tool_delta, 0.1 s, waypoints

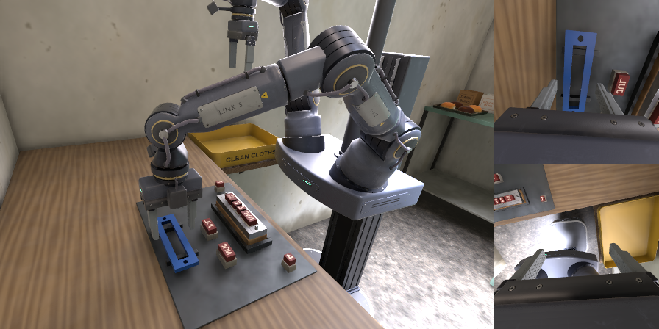R -15 92 864, 0 100 0, -41 0 91, 110. L -127 380 461, 0 100 0, 86 0 51, 66. Camera 1295, 3 43 90, 100 -7 0

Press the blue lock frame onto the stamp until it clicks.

R500500500 L500500500500500501500
